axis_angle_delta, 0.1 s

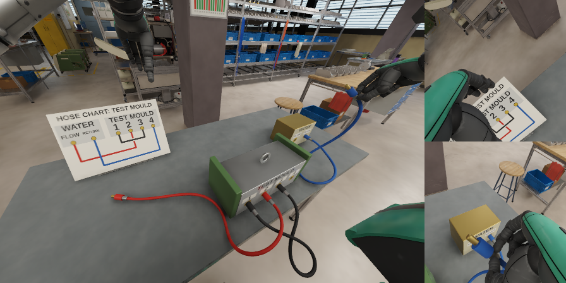R 380 -590 1163, 29 27 -92, 68 -74 -1, 2, tips 16 34 107, 18 57 110, 6 45 63, -10 43 55, -22 42 50. L 615 -21 1208, 0 0 -100, -100 0 0, 96, tips 15 12 123, 21 -106 124, 4 -106 125, -13 -107 122, -28 -104 102. Base. Camera 140 -33 1313, 73 -29 -62, -34 -94 4

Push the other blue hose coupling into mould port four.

right position: -0.2 0.1 0.2; rotation: -0.41 -0.90 -0.16 0.2; gripper: 0.0; thumb: 0.4 1.9 -1.1; index: 0.4 -1.8 -1.3; middle: 0.0 0.0 0.0; ring: 0.0 0.0 0.1; little: 0.0 0.0 0.0
left position: -0.2 0.1 0.1; rotation: -0.25 -0.96 -0.13 0.1
base: -1.2 1.4 -3.6
